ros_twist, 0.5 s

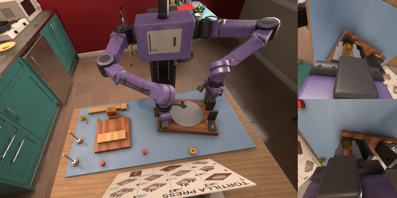R 562 -27 74, 1 -1 -100, -98 -21 0, 29. L 431 226 73, 1 0 -100, 96 28 1, 29. Base. Camera 950 -42 709, -65 -8 -76, -1 100 -9

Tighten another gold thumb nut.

right_twist: {linear: {x: 0.000, y: -0.001, z: 0.000}, angular: {x: 0.00, y: 0.00, z: -0.63}}
right_gripper: {position: 0.000}
left_twist: {linear: {x: 0.000, y: 0.000, z: 0.000}, angular: {x: 0.00, y: 0.00, z: 0.03}}
left_gripper: {position: 0.039}
cmd_vel: {linear: {x: 0.000, y: 0.000}, angular: {z: 0.000}}
